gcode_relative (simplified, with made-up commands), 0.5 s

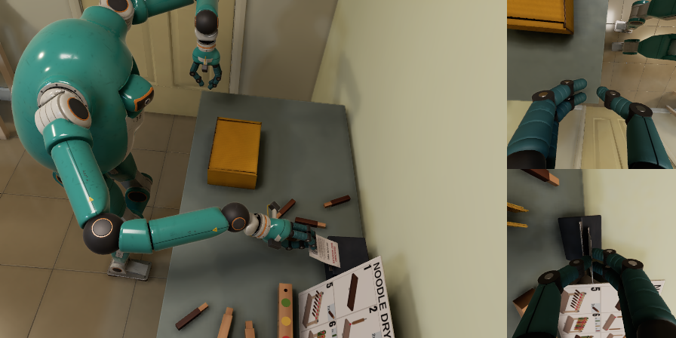R 689 -415 982, 88 6 -47, 47 2 88, 0, tips 0 -7 144, 12 6 146, -12 5 147. L 339 165 1001, 1 0 -100, -100 -1 -1, 14, tips 0 16 145, 12 -15 147, -12 -15 147. Base. Camera 476 -974 1956, 4 63 -77, 99 6 10

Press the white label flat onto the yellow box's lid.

T1 G91 G1 X-86.8 Y3.6 Z42.3 A0.0 B0.7 C-0.1 S0.0
T2 G91 G1 X0.0 Y0.0 Z0.0 A0.0 B0.0 C0.0 S14.4
